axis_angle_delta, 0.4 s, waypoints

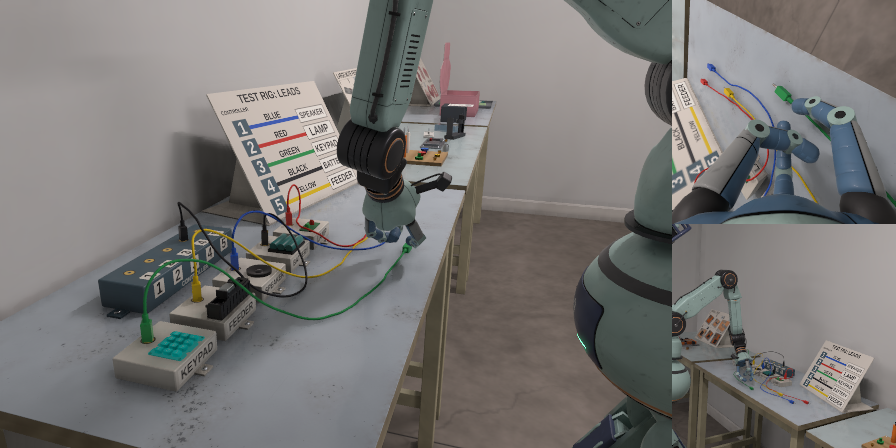R 353 -164 50, -7 -68 -73, 8 73 -68, 29, tips 0 28 102, 17 9 146, -17 9 146. Base. Camera 191 722 378, 29 -90 -33, -95 -31 0

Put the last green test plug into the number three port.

position: -0.4 -3.5 -1.4; rotation: 0.20 -0.38 0.90 1.0; gripper: 2.9; thumb: 0.0 0.0 0.0; index: 0.0 0.0 0.0; middle: 0.0 0.0 0.0
base: 0.0 0.0 0.0
